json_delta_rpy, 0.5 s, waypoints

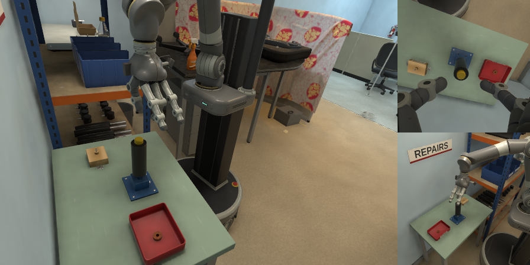R 547 191 302, 0 5 -100, 0 100 5, 61, tips 0 -43 167, 30 124 157, 0 41 169, -30 124 157. Camera 905 732 639, -64 -56 -53, -71 69 12

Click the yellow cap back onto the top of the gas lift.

{"arm": {"position": {"x": -4.0, "y": 0.3, "z": 5.9}, "rotation": {"roll": -0.1, "pitch": 0.3, "yaw": 0.0}, "thumb": {"thumb_x": 0.0, "thumb_y": -0.5, "thumb_z": 0.1}, "index": {"index_x": 0.0, "index_y": 0.1, "index_z": -0.1}, "middle": {"middle_x": 0.0, "middle_y": 0.4, "middle_z": 0.6}, "ring": {"ring_x": 0.0, "ring_y": -0.3, "ring_z": 0.3}}}
